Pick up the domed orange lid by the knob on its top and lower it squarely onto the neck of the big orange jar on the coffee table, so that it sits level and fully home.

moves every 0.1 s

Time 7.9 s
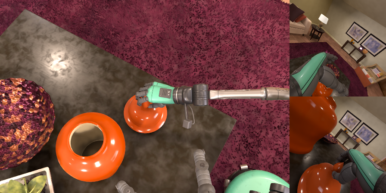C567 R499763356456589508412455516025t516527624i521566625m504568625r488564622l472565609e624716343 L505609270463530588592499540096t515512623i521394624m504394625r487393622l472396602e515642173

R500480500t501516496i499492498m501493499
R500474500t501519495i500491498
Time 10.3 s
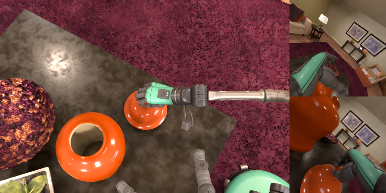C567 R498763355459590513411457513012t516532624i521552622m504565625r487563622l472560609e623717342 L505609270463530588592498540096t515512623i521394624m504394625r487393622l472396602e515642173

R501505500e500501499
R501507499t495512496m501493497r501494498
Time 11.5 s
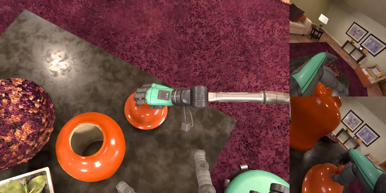C567 R498764355459590513410458512041t515518625i521573625m504576626r488578621l472577610e622718340 L505609270463529588592499540096t515512623i521394624m504394625r487393622l472396602e515642173

hold
Ri500502500
hold
R500501501t500498500i500503500m500501500r500501500l500502500
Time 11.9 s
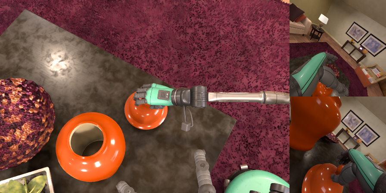C567 R498764355459590513410458512043t515518625i521576625m504576626r487577622l472578610e622718340 L505609270463529588592499540096t515512623i521394624m504394625r487393622l472396602e515642173

R501501504498500502500t500496500i500505500m500504500r500504500l500505500
R502501506497500503500t500496500
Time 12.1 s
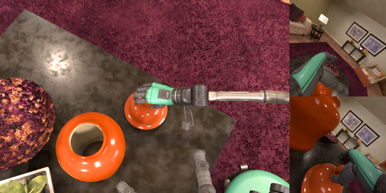C567 R498764356458590511411456513048t515515625i521579625m503579626r487579622l472581610e623717341 L505609270463529588592499540096t515512623i521394624m504394625r487393622l472396602e515642173

R503501508496500503500
R503501507496500503500
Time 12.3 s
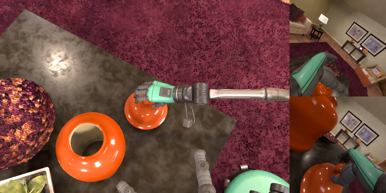C567 R499764357456589510412455514051t515514625i521580625m503580626r487580622l472582610e623716342 L505609270463529588592499540096t515512623i521394624m504394625r487393622l472396602e515642173

R502501505
hold
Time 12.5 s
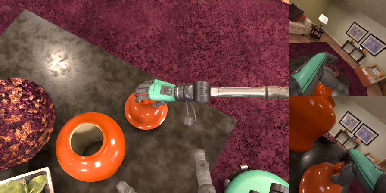C567 R499764358455589508412454515052t515514625i521580625m503580626r487581622l472583610e624715343 L505609270463529588592499540096t515512623i521394624m504394625r487393622l472396602e515642173

hold
hold
R499499503t500505500i500495500m501495500r500495500l500496500
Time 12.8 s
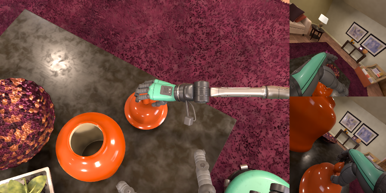C567 R499764358455589508412454515052t515514625i521580625m503580626r487581622l472583610e624715343 L505609270463529588592499540096t515512623i521394624m504394625r487393622l472396602e515642173

R499497506t500507499i500497500m501498499r500494500l500494500
R500498505t500503500i500498500m500498500r500498500l500500499
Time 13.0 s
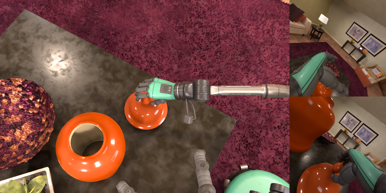C567 R499763360455589508412454515044t515519624i521577625m504577625r487576622l472578610e624714344 L505609270463529588592499540096t515512623i521394624m504394625r487393622l472396602e515642173

Rt500506500i500495500m500494500r500496500l500497500
Rt500510500i500490500m500489500r500491500l500492500
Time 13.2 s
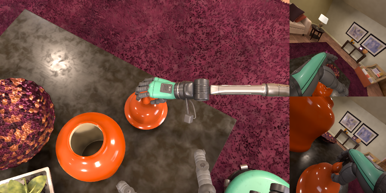C567 R499763360455589508412454515042t515519624i521576625m504576625r487576622l472579609e624714345 L505609270463529588592499540096t515512623i521394624m504394625r487393622l472396602e515642173

Rt500511500i500488500m500488500r500488500l500488500
Rt500510500i500489500m500489500r500489500l501489500
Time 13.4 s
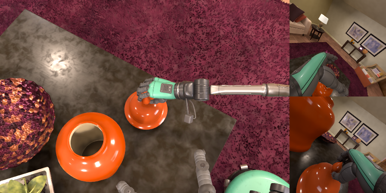C567 R499763360455589508412454515028t515525625i521568626m504567626r487566622l472569609e624714345 L505609270463529588592499540096t515512623i521394624m504394625r487393622l472396602e515642173

Rt500506498i500498499m500501499r500497500l501496500
Rt501515495i499495497m500500498r500501500
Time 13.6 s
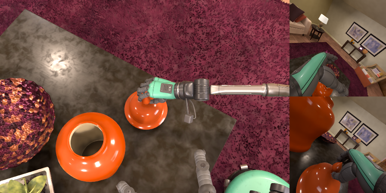C567 R499763360455589508412454515027t515525625i521568626m504567625r487564622l473567609e624714345 L505609270463529588592499540096t515512623i521394624m504394625r487393622l472396602e515642173

Rt502522492i499492496m500498497
R499497500t502519494
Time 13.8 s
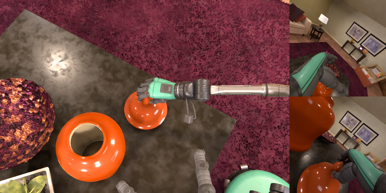C567 R499764360455589508412454515026t515528624i521569625m504569625r487566622l473567609e624714345 L505609270463530588592499540096t515512623i521394624m504394625r487393622l472396602e515642173

R499492500t502519494i500487497m500493498r500498500l500498500
R499483500
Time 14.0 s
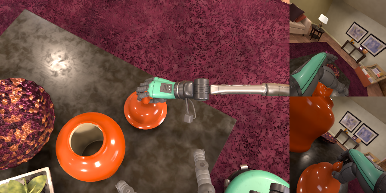C567 R499762360455589508412454515025t515528624i521569625m504568625r487565622l473566609e624714345 L505609270463530588592499540096t515512623i521394624m504394625r487393622l472396602e515642173

R499477500
R500469500500499500500
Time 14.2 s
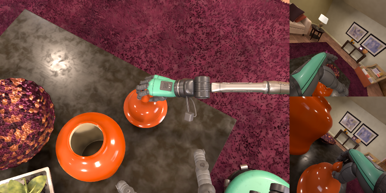C567 R499757360455589508412454515025t515528624i521568625m504568625r487564622l473565609e625713346 L505609270463529588592499540096t515512623i521394624m504394625r487393622l472396602e515642173

R500465499
R499472498
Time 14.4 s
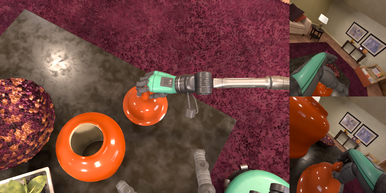C567 R499749359455589507412454514025t515528624i521568625m504567625r487564622l473565609e626710349 L505609270463529588592499539096t515512623i521394624m504394625r487393622l472396602e515642173

R499484498
R500493500
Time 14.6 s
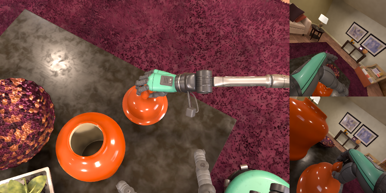C567 R499747359455589507412455514025t515528624i521568625m504567625r487564622l473565609e626710350 L505609270463529588592499540096t515512623i521394624m504394625r487393622l472396602e515642173

hold
R500499500
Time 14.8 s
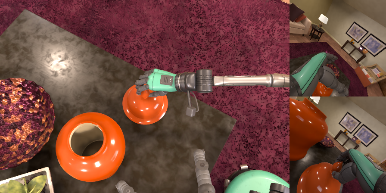C567 R499747359455589507412455514025t515528624i521568625m504567625r487564622l473565609e626709350 L505609270463530588592499540096t515512623i521394624m504394625r487393622l472396602e515642173

hold
hold
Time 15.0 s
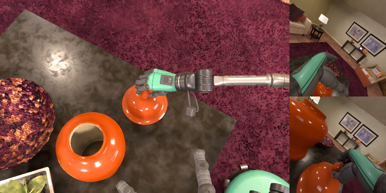C567 R499747359455589507412455514025t515528624i521568625m504567625r487564622l473565609e626709350 L505609270463529588592499540096t515512623i521394624m504394625r487393622l472396602e515642173

hold
R500492499
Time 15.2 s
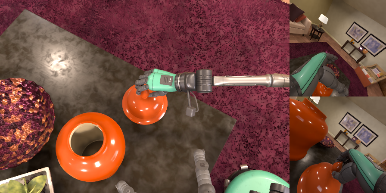C567 R499747359455589507412455514025t515528624i521568625m504567625r487563622l473565609e626709350 L505609270463529588592499540096t515512623i521394624m504394625r487393622l472396602e515642173

R500483499
R498468497500499501500
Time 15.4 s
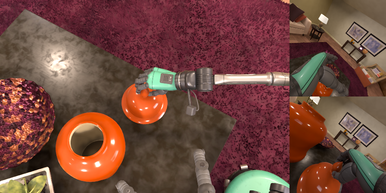C567 R498744359455589507412454514025t515528624i521568625m504567625r487563622l473565609e626708351 L505609270463530588592499540096t515512623i521394624m504394625r487393622l472396602e515642173

R497457496e497486513
R495447494500498500500e494479518
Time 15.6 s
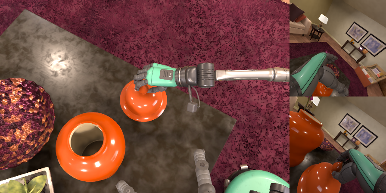C567 R498735358455589507412454514025t515528624i521568625m504567625r487563622l473565609e626706353 L505609270463529588592499540096t515512623i521394624m504394625r487393622l472396602e515642173

R494445492500498500500e491473522
R492444491500497500500
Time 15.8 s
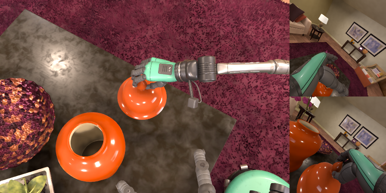C567 R496721356455589506412454512025t515528624i521568625m504567625r487563622l473565609e624701357 L505609270463529588592499540096t515512623i521394624m504394625r487393622l472396602e515642173

R491446489500497500500
R488447485500497500500
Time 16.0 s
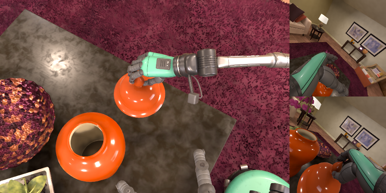C567 R494710354455589505411455510025t515528624i521568625m504567625r487563622l473565609e621697360 L505609270463529588592499540096t515512623i521394624m504394625r487393622l472396602e515642173

R485449482500496500500
R481452477500496501500e466484506
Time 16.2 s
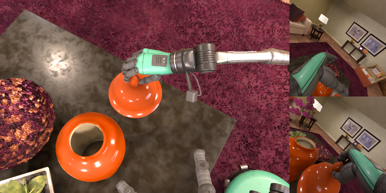C567 R490699350455589504411455507025t515528624i521568625m504567625r487563622l473565609e615695361 L505609270463529588592499540096t515512623i521394624m504394625r487393622l472396602e515642173

R478456474500496501500e462485502
R474462470500496500500
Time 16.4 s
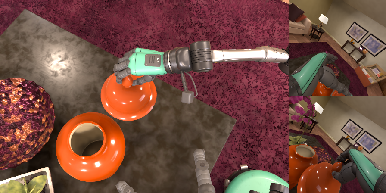C567 R485691344454589503411454505025t515528624i521568625m504567625r487563622l473565609e608693362 L505609270463530588592499540096t515512623i521394624m504394625r487393622l472396602e515642173

R471467466499496500500
R469475462499496501500e455485490
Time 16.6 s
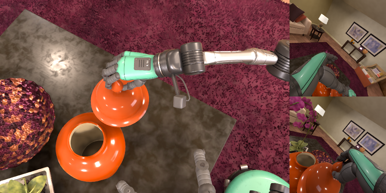C567 R479685336455589501411455502025t515528624i521568625m504567625r487563622l473565609e598691359 L505609270463530588592499540096t515512623i521394624m504394625r487393622l472396602e515642173

R467481460500496501500e456483488
R467487461500496501500e459482486
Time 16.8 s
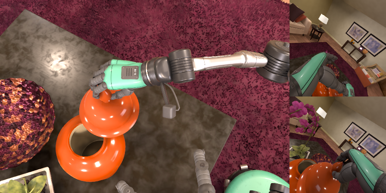C567 R472681328455589499411455500025t515528624i521568625m504567625r487563622l473565609e590688357 L505609270463530588592499540096t515512623i521394624m504394625r487393622l472396602e515641173

R468493462500497501500e462483485
R472499467500498501500e468486484
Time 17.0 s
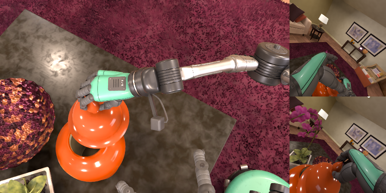C567 R467680322455589499411455498025t515528624i521568625m504567625r487563622l473565609e582685354 L505609270463529588592499540096t515512623i521394624m504394625r487393622l472396602e515642173

R476503471500498501500t501520494i499488497m501494498e475488486
R482506478e482487490
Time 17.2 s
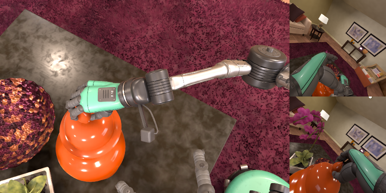C567 R460681314455589498411455496025t515528624i521568625m504567625r487563622l473565609e577684350 L505609270463529588592498540096t515512623i521394624m504394625r487393622l472396602e515642173

R487507484500499501500e487491493
R492508490
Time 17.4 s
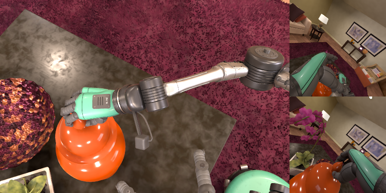C567 R458683312454589498411454496025t515527624i521568625m504567625r487563622l473565609e575682349 L505609270463529588592499540096t515512623i521394624m504394625r487393622l472396602e515641173

R495507493
R498505496
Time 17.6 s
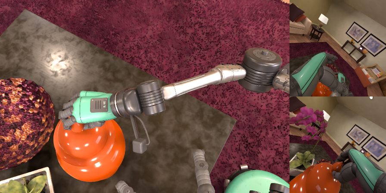C567 R457685311454589498411454496025t515527624i521568625m504567625r487563622l473565609e574683348 L505609270463530588592498540096t515512623i521394624m504394625r487393622l472396602e515642173

R500502498
hold
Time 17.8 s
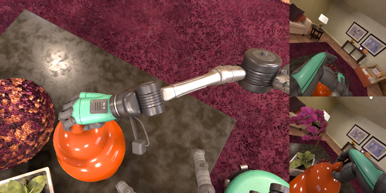C567 R457685310454589498411454496025t515527624i521568625m504567625r487563622l473565609e573683347 L505609270463529588592499540096t515512623i521394624m504394625r487393622l472396602e515642173

hold
hold
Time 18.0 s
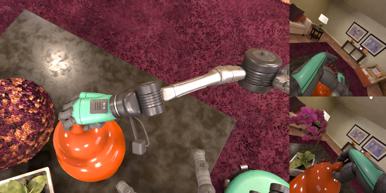C567 R457685310454589498411454496025t515527624i521568625m504567625r487563622l473565609e573683347 L505609270463529588592499540096t515512623i521394624m504394625r487393622l472396602e515642173

R501499500
hold
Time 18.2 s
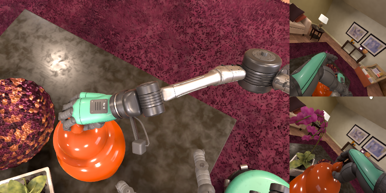C567 R457685310454589498411454496025t515527624i521568625m504567625r487563622l473565609e573683347 L505609270463529588592498540096t515512623i521394624m504394625r487393622l472396602e515642173

hold
hold
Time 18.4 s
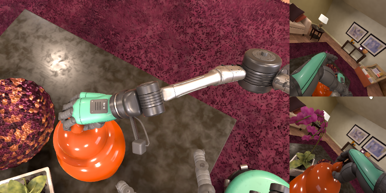C567 R457685310454589498411454496025t515527624i521568625m504567625r487563622l473565609e573683347 L505609270463529588592498540096t515512623i521394624m504394625r487393622l472396602e515642173

R502501500
R502503500
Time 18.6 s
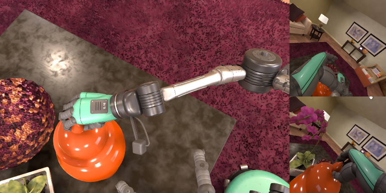C567 R457686310454589498411454496025t515527624i521568625m504567625r487563622l473565609e574683347 L505609270463529588592498540096t515512623i521394624m504394625r487393622l472396602e515642173

R502504500
R502504500
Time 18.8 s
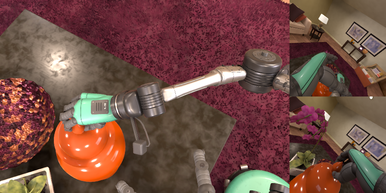C567 R457687310454589498411454496025t515527624i521568625m504567625r487563622l473565609e574684347 L505609270463530588592498540096t515512623i521394624m504394625r487393622l472396602e515642173

R502505500
R501506500
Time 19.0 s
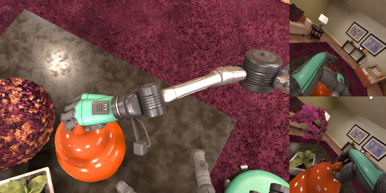C567 R457688310454589498411454496025t515527624i521568625m504567625r487563622l473565609e574684348 L505609270463529588592498540096t515512623i521394624m504394625r487393622l472396602e515642173

R501506500
R501506500
